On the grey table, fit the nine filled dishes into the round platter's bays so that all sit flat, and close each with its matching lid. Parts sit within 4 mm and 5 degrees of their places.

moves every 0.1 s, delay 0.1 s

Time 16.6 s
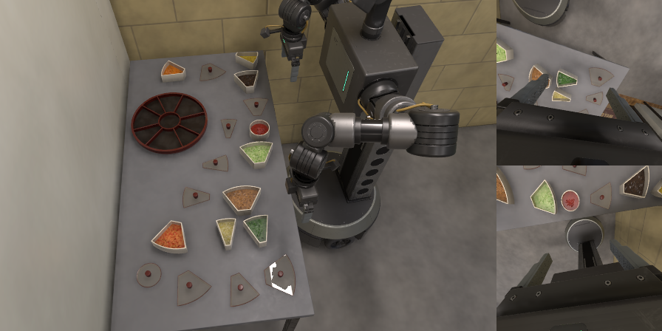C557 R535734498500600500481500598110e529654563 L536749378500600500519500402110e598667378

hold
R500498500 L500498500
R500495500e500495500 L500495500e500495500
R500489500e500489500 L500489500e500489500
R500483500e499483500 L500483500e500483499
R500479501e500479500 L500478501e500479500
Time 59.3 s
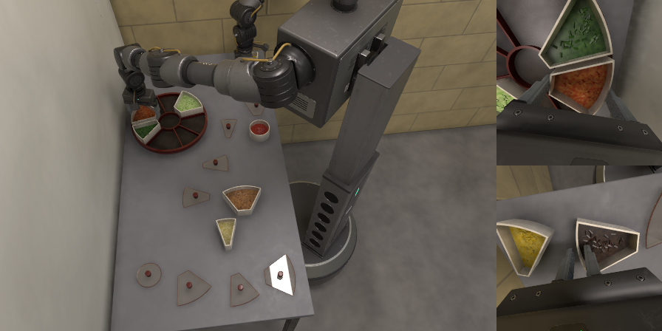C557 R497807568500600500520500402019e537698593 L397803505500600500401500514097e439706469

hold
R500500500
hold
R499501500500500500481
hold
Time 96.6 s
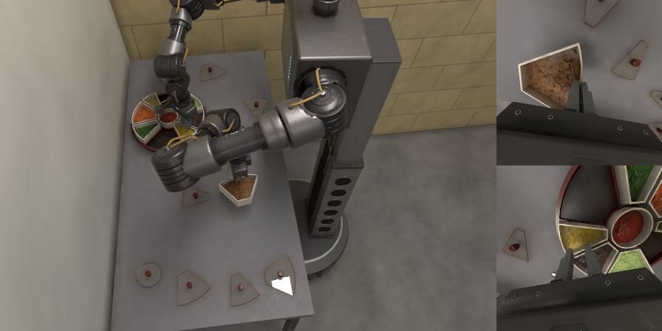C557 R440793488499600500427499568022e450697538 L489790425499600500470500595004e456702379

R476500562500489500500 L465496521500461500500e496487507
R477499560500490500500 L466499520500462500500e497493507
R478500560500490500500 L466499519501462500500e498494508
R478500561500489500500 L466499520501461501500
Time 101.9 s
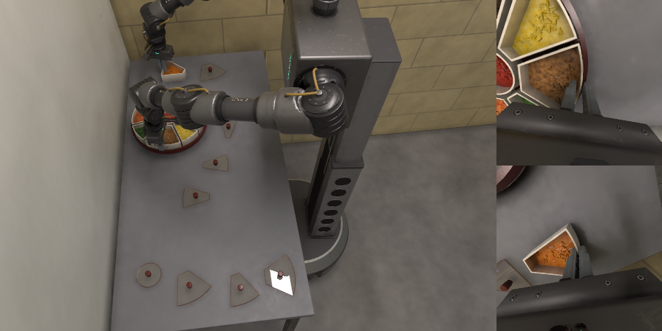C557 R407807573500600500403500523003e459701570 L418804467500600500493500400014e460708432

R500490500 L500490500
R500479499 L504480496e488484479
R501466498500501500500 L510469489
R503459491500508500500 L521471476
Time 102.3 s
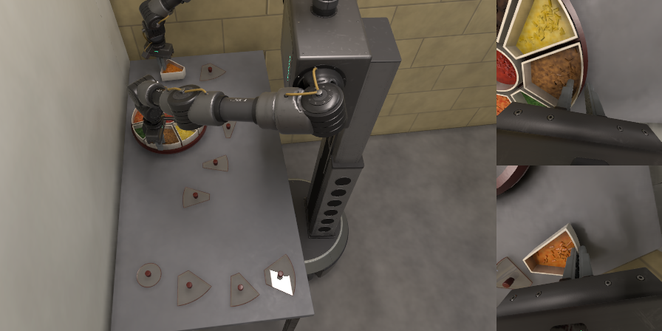C557 R407804574499600500403499522003e459698572 L418800467500600500493500400023e458706429

R507461480500519499500 L532483462
R509472469499529499500 L541495452
R510485463499535499500 L545500447e499498429
R511496463500537499500 L546500447500500499515e502493436
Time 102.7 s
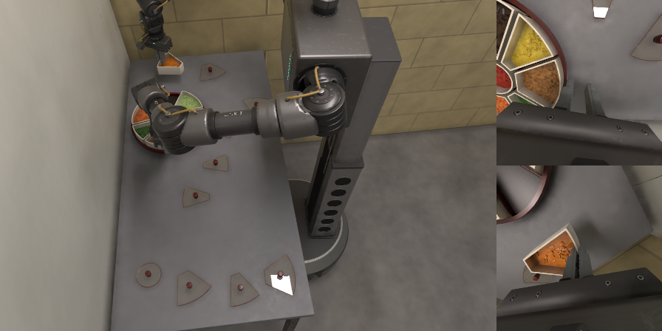C557 R409789567499600500410499544003e461688579 L429793454499600500493500400023e454703403

R511500464500537499500 L546500448e507495440
R511500464499537500500 L546501449e512501443
R511499462499537500500 L546501449e513495447
R511500463500536500500 L547502448e515493449
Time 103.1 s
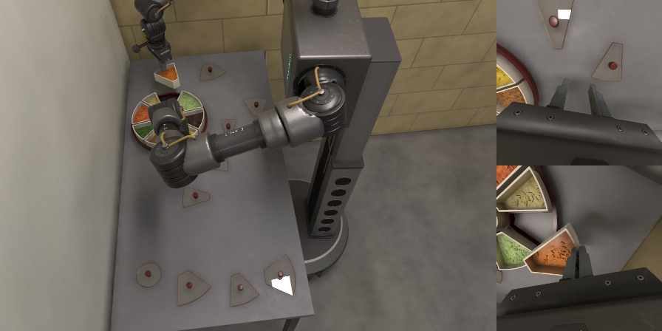C557 R413788553500600500443500582003e461690578 L447793434499600500493500400037e456701379

R510500466500534499500 L546501448e518493449
R508504474499527499500 L545501448
R505507483499517500500 L545500448
R503508492500508500500 L545500449
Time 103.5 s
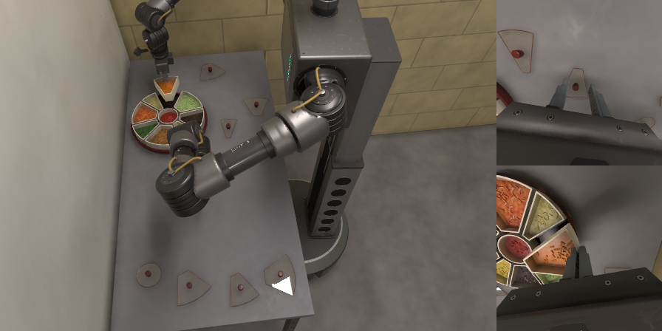C557 R416789539500600500484500599003e459694574 L465793414499600500493500400038e463699359

R501504497500503500500 L546500449
L545500449
R501500500 L545500449
L546501449
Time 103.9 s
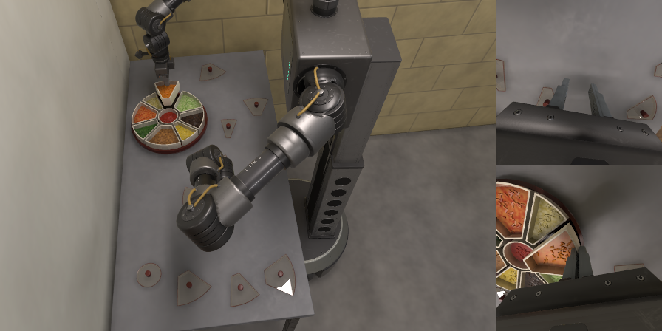C557 R417791537500600500492500600003e459696573 L483793394499600500493500400038e479699338

L545501450
L544500449
L545500449
L545500449
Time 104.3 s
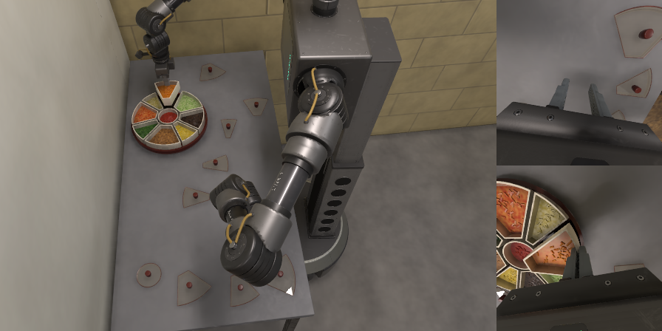C557 R417791537500600500492500600003e459696573 L501793373500600500493500400038e506697318

L545500449
L541503453
L536510460
L525516471
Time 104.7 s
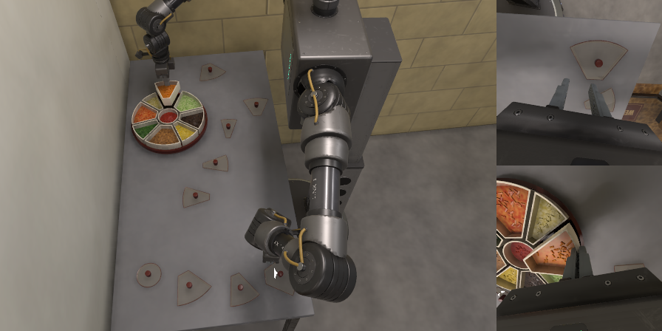C557 R417791537500600500492500600003e459696573 L518794354500600500493500400038e538685308

R499500500 L513518484
L504514494
hold
L501502500
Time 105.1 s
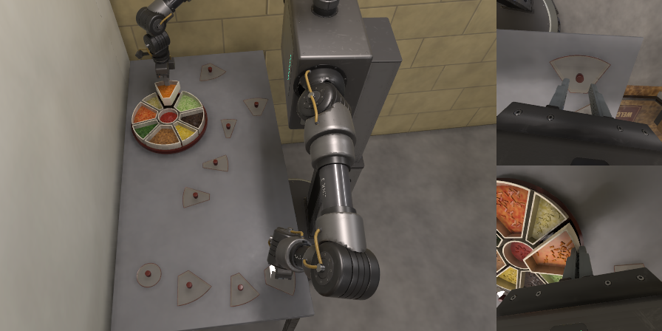C557 R417791537500600500492500600003e459696573 L525800346500600500492500400038e545683307

hold
hold
hold
L499500500
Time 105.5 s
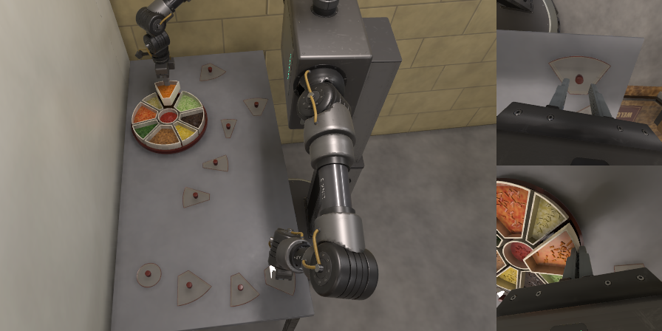C557 R417791537500600500492500600003e459696573 L525801346500600500493500400038e545683307

R500502499 L499502500
R500507499 L498506500
R500515498 L498513499
R500522499 L498522499
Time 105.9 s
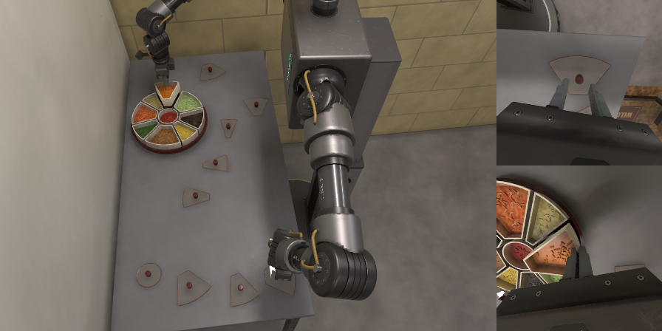C557 R417792537500600500492500600003e459697572 L525802346500600500493500400038e544684307

R499524499500501501500 L499524500
R500520500 L499519500
R500514500 L501510500
R500512500 L501504500
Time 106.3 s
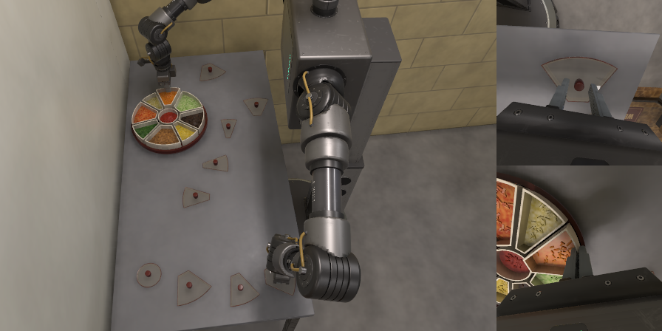C557 R417801537500600500492500600003e459702570 L524810345500600500493500400038e538689308

R500509500
R499504499
hold
L499500500500500500463
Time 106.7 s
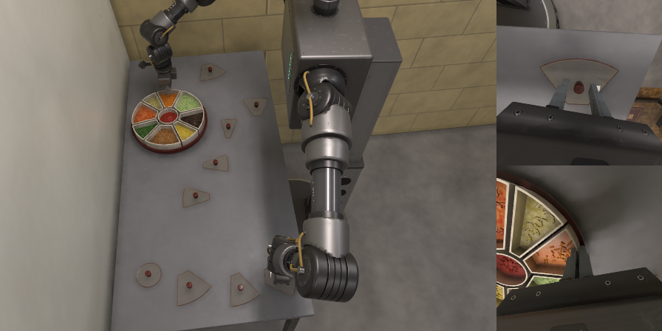C557 R417804537499600500492500600003e459704568 L525811345500600500493500400038e537690308

hold
hold
hold
hold
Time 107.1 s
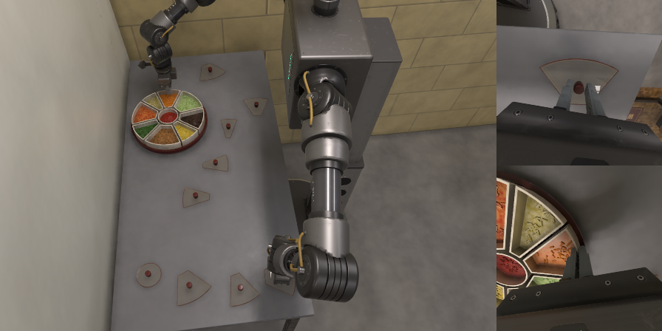C557 R417804537499600500492500600003e459704568 L525811345500600500493500400017e537690308

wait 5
L498500501
R500503500
hold
hold
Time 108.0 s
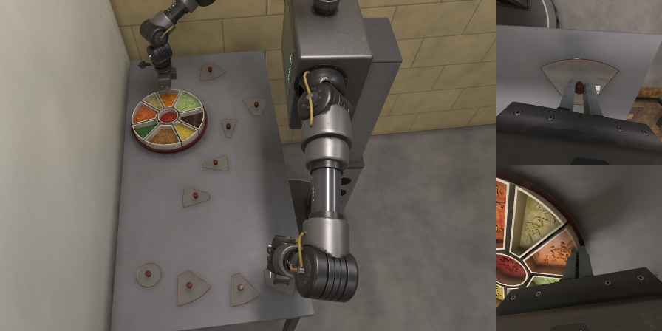C557 R417804537499600500492500600003e459704568 L524811345500600500493500400016e537690308

hold
R499504500500500500511
hold
hold
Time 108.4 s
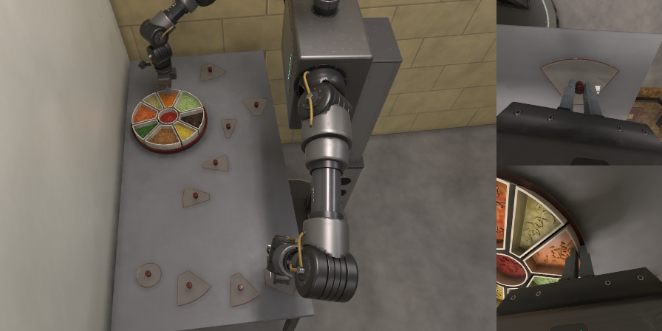C557 R417804537499600500492500600013e459704568 L524811345500600500493500400016e537690308

hold
R500499501500500500508 L500497500
R500495501 L500491500
R500487500 L499479500
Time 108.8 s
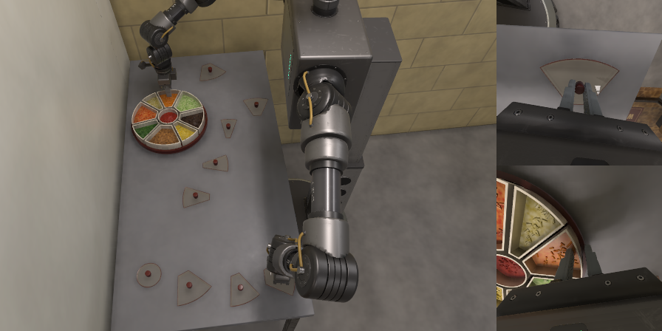C557 R417804537500600500492500600022e459705568 L524810345500600500493500400016e537690308

R499477500 L500466500
R495474498 L498456503500501500500
R487477495 L493451507500503500500
R483485494500500500516 L480459515500507500500
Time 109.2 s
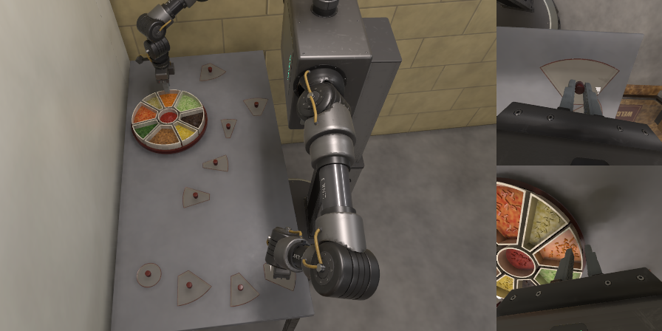C557 R416796536499600500492500600022e459701570 L524796346499600500492500400016e545682307

R484493495 L464475524500512500500
R489499497 L451490533500516499500
L446497537499518499500e425531511
L446499539499519500500e421525518
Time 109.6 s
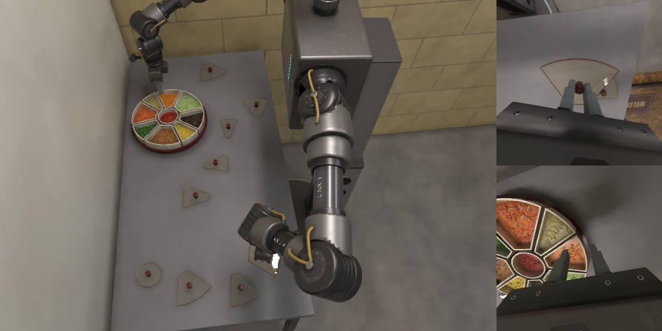C557 R411793534500600500492500600038e456698565 L509787356499600501475500403016e537684308

R500500501 L447499538499519500500e424519524
L448499539500518500500
R501500501 L447500539500518500500
L446500538500518500500
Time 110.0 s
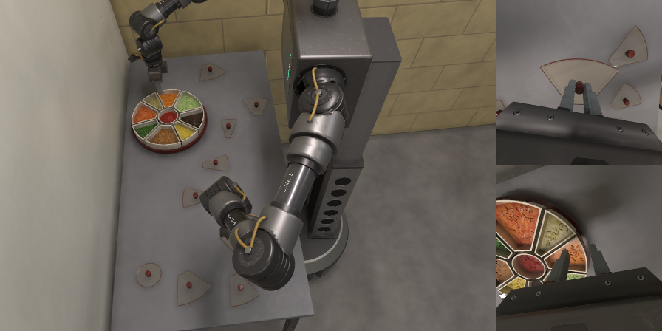C557 R410793534499600500492500600038e456698565 L488787371500600500451500413016e508693316

L447500538500518500500e442499538
L447499539500518500500e445493540
L448499538500519501500e452493541
L448499538500518501500e459499542
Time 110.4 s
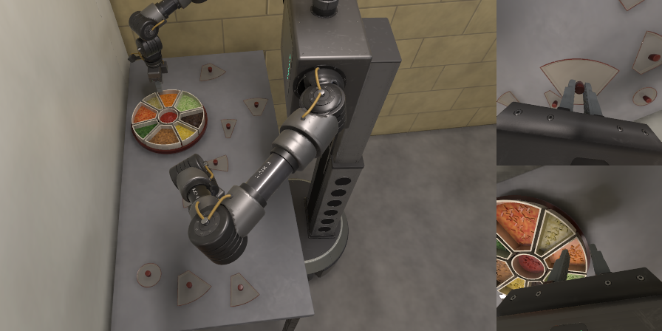C557 R410793534500600500492500600038e456699565 L466787386500600500431500428016e484694331

L448499537500518501500e463500543
L447499538500518500500e465499545
L447499538500518500500e468498547
L448499538500518500500e471498549
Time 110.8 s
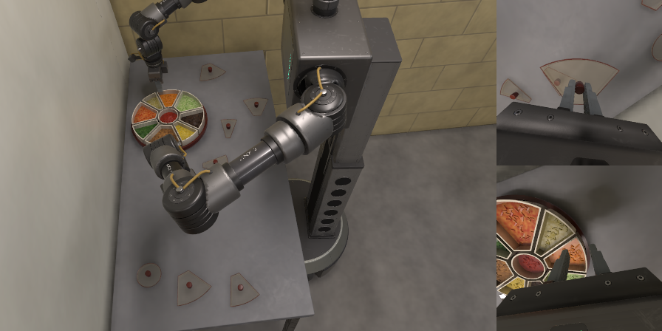C557 R410793534499600500492500600038e456699565 L445787401500600500415500448016e468693348

L448499538500518501500e474496550
L447499538500518501500e475496556
L447499537500518501500e478496559
L450500536500518501500e482497561
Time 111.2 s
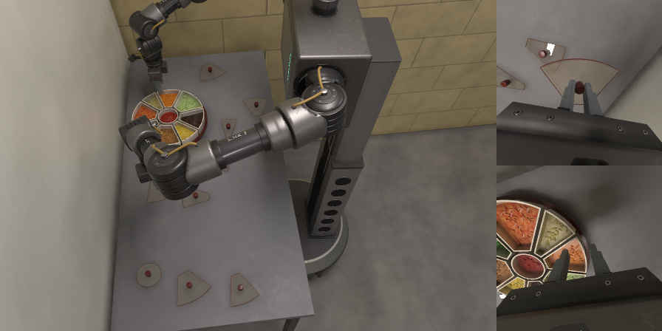C557 R410793534499600500492500600038e456698565 L424787416500600500405500470016e457692368

L455500532500516501500
L464499525500512501500
L476499517500508501500
L487500509500505501500
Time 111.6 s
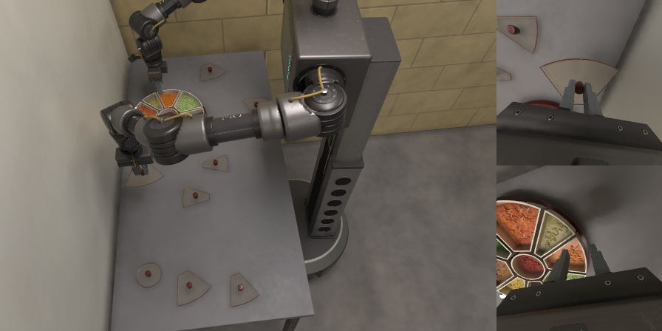C557 R410793535500600500492500600038e456698565 L408786428500600500401500490016e452691392

L495500503
hold
hold
L500500499
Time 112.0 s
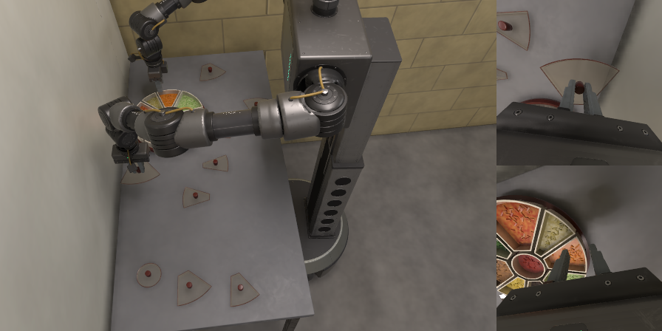C557 R410793534499600500492500600038e456698565 L406786429500600500400500493016e451691397

hold
B496500491
B490500475
R502499502 L502499502 B484501456
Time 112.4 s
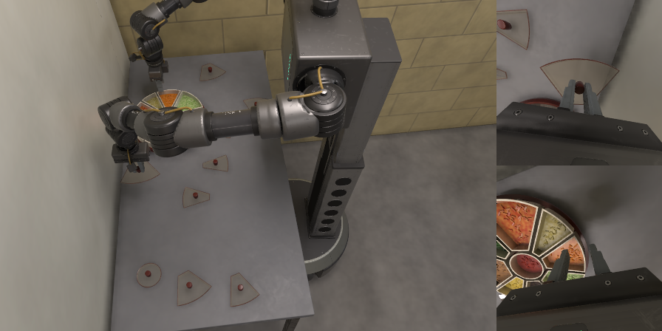C557 R412793537500600500494500600038e457698566 L405787431500600501400500494016e451691398

L503497504 B480501443
R504499504 L503497505 B476501436
B475501435
B477501437
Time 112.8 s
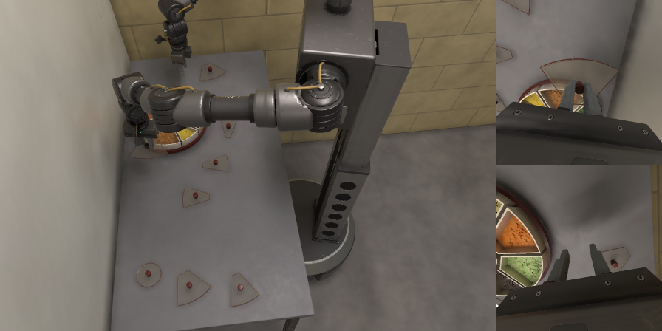C557 R436793561500600500510500599038e482698580 L411786459500600500401500511016e450692416

B481501447
B486501463
L498501498500500500500 B492500481
R497500499
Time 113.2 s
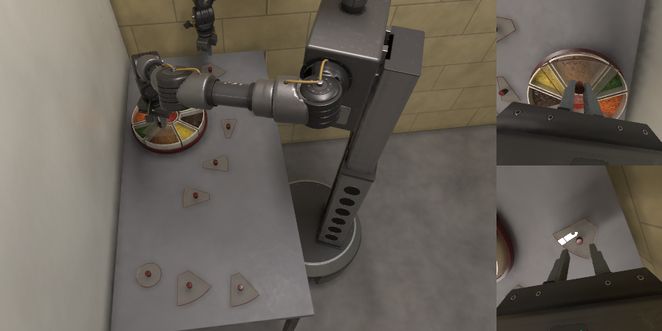C557 R458793577499600500524500597038e509699591 L419786479499600500403499525016e452691434

R496500498 L497501497
R497500498 L498501498
hold
hold
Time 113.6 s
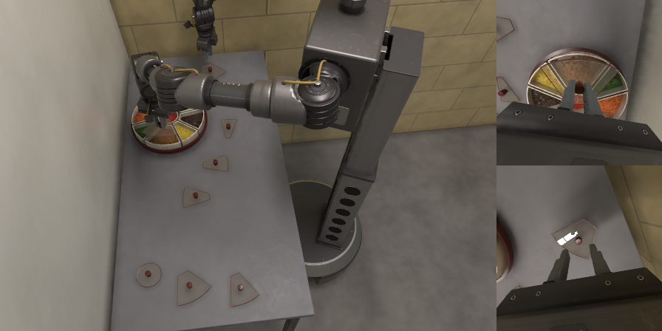C557 R457793577500600500524500597038e511698591 L418787478500600500403500525016e452691434

hold
hold
hold
hold
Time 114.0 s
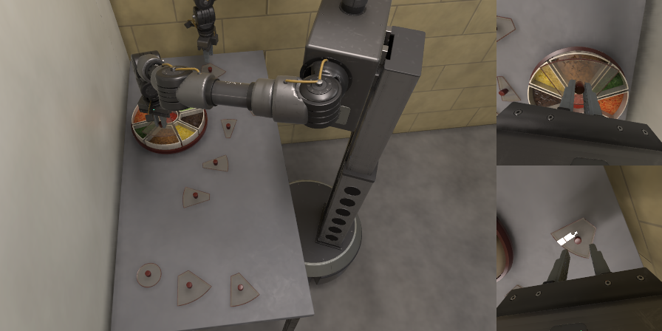C557 R457793577499600500524500597038e511698591 L419786479499600500403499525016e452691434

L500503499
L500507498
L499513498
L498516497
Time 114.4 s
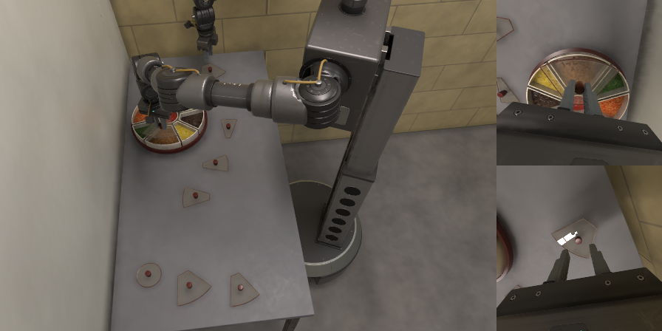C557 R457793577500600500524500597038e511698591 L419788478500600500403500525016e452692434

L499515498
L499511499
L500505500
hold
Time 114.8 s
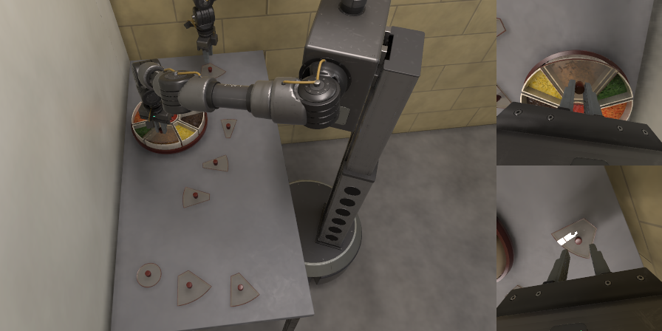C557 R457793577500600500524500597038e511698591 L418794478500600500403500525016e453696436

hold
hold
hold
hold
hold
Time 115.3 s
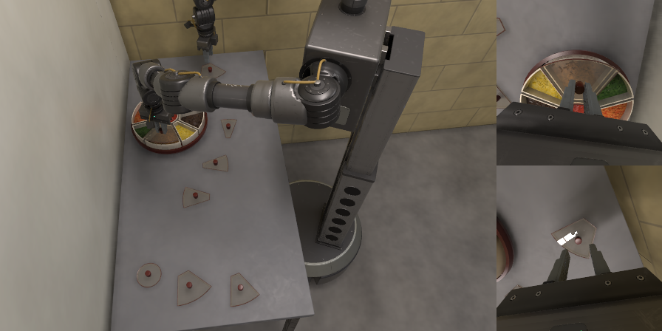C557 R457793577500600500524500597038e511698591 L418794478500600500403500525016e453697436

L501500499
hold
hold
hold
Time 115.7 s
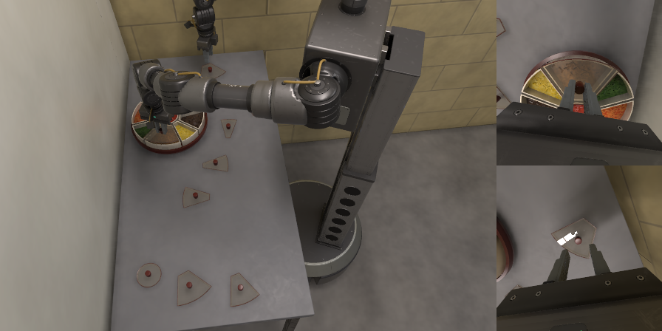C557 R457793577500600500524500597038e511698591 L418794477499600500403499525016e453697435

R500505500 L501500502
R500511499 L502501505500499500500
R500520498 L503504505
R499528498 L502507503
R500532498 L501509501
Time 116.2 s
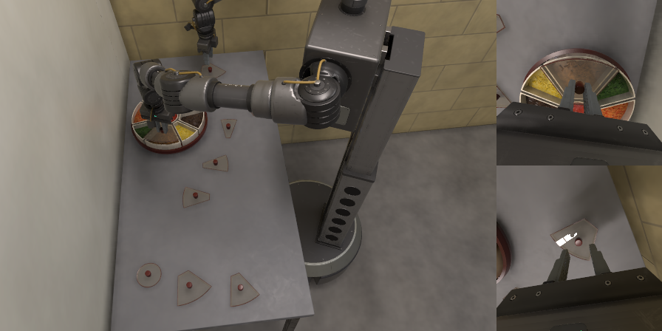C557 R457797577500600500524500597038e510701589 L419795479500600500403500524016e454697437

R500530499 L500508500
R500524499 L499507500
R499517500 L499509500
R498509500 L500509500
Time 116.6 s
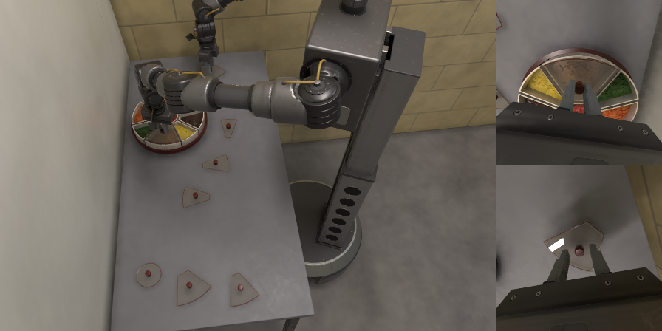C557 R457809576500600500525500597038e509709584 L419797479500600500403500524016e455699438

L500509500
hold
R499500501500500500462
hold
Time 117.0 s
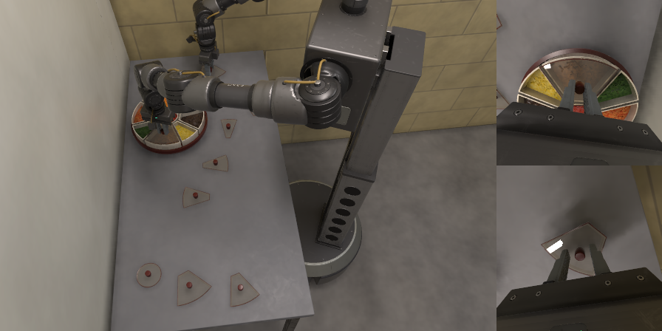C557 R457811576500600500524500597038e509710583 L419797479500600500403500524017e455699439

hold
hold
hold
hold
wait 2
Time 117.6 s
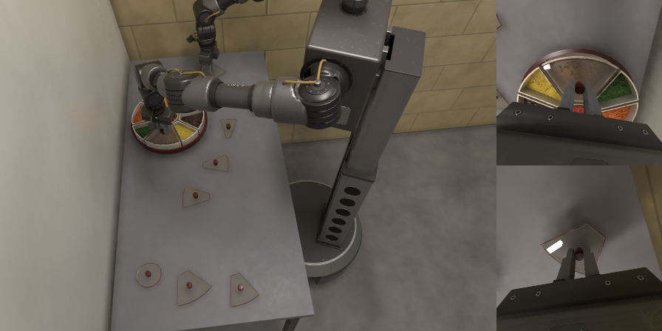C557 R457811576499600500524500597016e509710583 L419797479500600500403500524016e455699439

hold
R498501501
hold
R499501500
hold
R499501500
L500506500
L500502500
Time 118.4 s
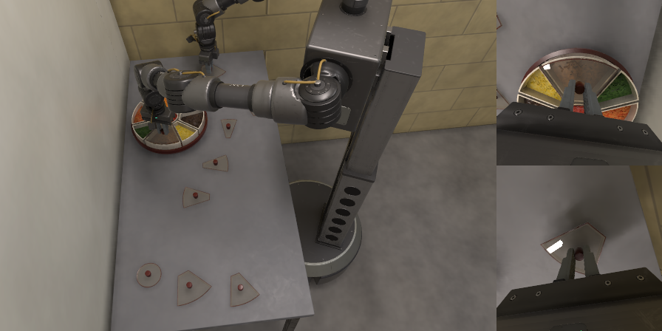C557 R457811576499600500524500597016e509710583 L419797479500600500403500524016e455699439

L500497500
L500493500
L500491500
hold
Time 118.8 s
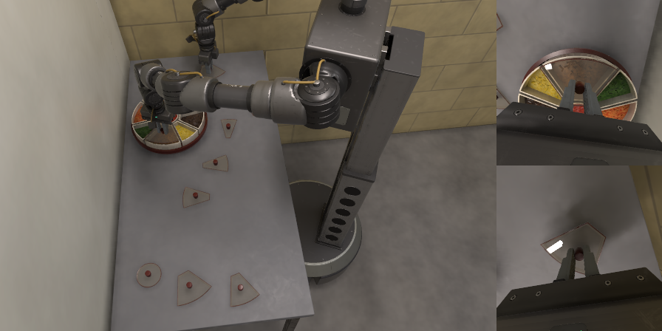C557 R457811576499600500525500597016e509710583 L419795479499600500403499524016e454698437

hold
hold
L499503499499500500500
L498505498499501500500
L499507499498501500500
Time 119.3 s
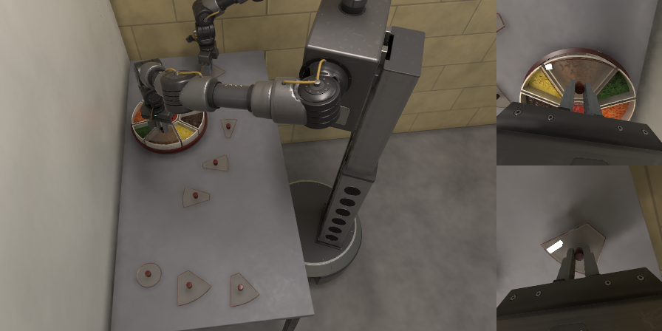C557 R457811576499600500525500597016e509710583 L419795479499600500403500524016e454698437

L499507499
L500508500498500501500
L499507499498500500500
L500505500
